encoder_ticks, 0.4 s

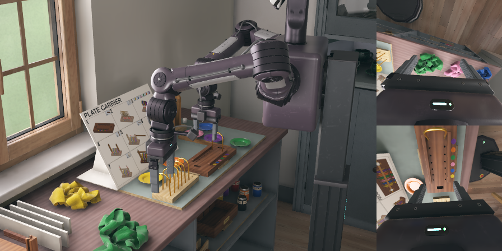R joints 98 43 -114 116 -71 -3 82, 405 -164 148, 0 0 -100, -98 19 0, 71. L joints 16 121 -28 112 -70 24 105, 332 507 285, 0 0 -100, 0 100 0, 110. Torso joints 780. Base. Camera -159 1765 973, 29 -88 -36, -95 -32 0
3165,2538,755,3365,1242,2019,2980,71,2227,3424,1733,3322,1256,2321,3239,110,780,0,0,2048

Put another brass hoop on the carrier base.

3178,2303,750,3243,1257,2083,3093,71,2230,3426,1733,3323,1254,2324,3238,110,778,0,0,2048
